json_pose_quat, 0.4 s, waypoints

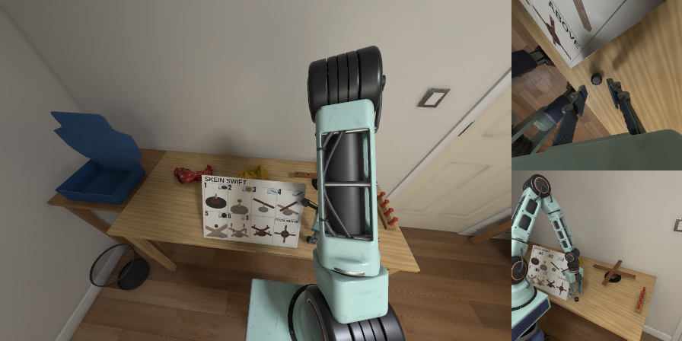R 326 -68 70, -1 0 -100, 95 -30 -1, 48. Base. Camera -1 144 780, 68 8 -72, 11 -99 0
{"arm": {"position": [0.326, -0.068, 0.070], "rotation": [0.004, -0.805, -0.593, 0.005], "gripper": 0.048}, "base": [0.000, 0.000, 0.000]}

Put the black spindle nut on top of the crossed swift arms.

{"arm": {"position": [0.327, -0.062, 0.024]}}
